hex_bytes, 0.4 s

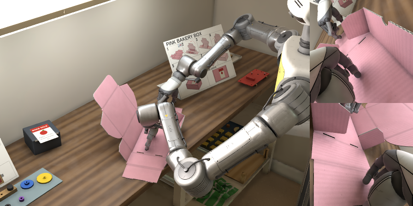R 74 1056 1711, -15 99 -3, -73 -14 -67, 30, tips 14 18 122, 16 83 123, 7 47 81, -11 44 71. L 3 1046 1420, -13 99 5, -25 1 -97, 53, tips 11 -3 134, 16 -98 136, 7 -47 80, -10 -44 71. Base. Camera 1063, 1 52 86, 100 -2 0

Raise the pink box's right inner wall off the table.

8498777F8800800800B62800800800800800800800800800800800800800800800800800800A208008008007FF7EF7F4800800800800800800800800800
